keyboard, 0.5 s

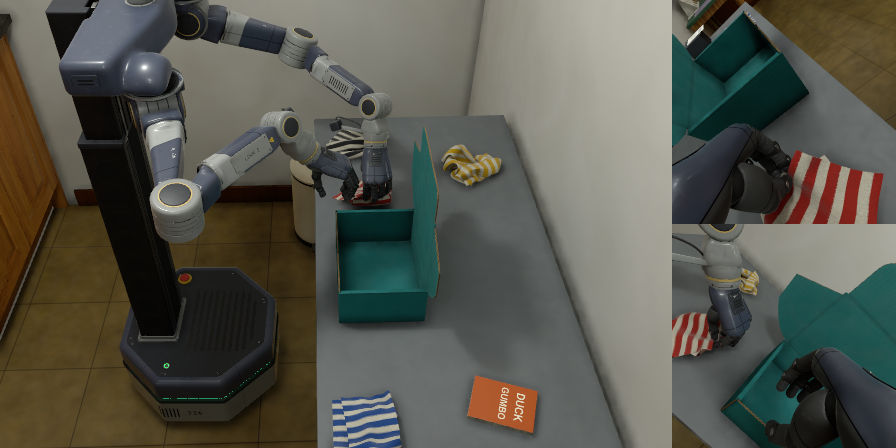R -11 1041 1205, 0 100 0, 98 0 20, 35, tips 15 22 124, 21 71 125, 4 71 125, -13 72 122, -27 74 110. L 81 1197 1370, -1 99 14, -2 -14 99, 0, tips 14 -47 121, 23 -57 126, 4 -57 126, -13 -49 122, -28 -51 109. Base. Camera 2044, 0 69 72, 100 0 0

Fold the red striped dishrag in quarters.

L> f14 s23
